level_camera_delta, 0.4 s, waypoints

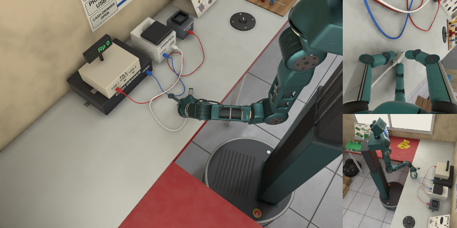R 53 1097 714, 10 60 79, 90 -40 19, 25, tips 0 -20 152, 19 11 152, -18 10 152. Base. Camera 1918, -3 87 50, 100 3 0

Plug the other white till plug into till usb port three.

R501503500499500499489t500506500i495497500m506497500 B500500500
